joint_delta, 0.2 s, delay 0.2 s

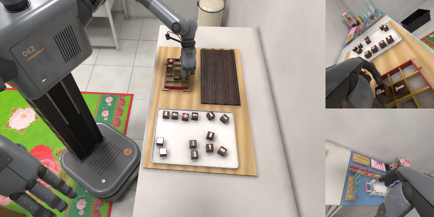R joints 28 76 17 119 -102 102 -148, 461 -258 456, 1 -1 -100, 100 0 1, 96, tips 17 -13 122, 29 106 123, 6 107 125, -18 107 121. L joints -37 68 13 118 94 -51 -53, 372 432 57, 0 0 -100, -64 77 0, 12, tips 17 -26 108, 25 -64 110, 6 -45 67, -13 -41 60. Torso joints 711. Camera 731 -229 890, -34 44 -83, 82 57 -3

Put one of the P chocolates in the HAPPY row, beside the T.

R496499505500499500499500 L524484463472498510473488t500497499i500505498m500500500r500500500
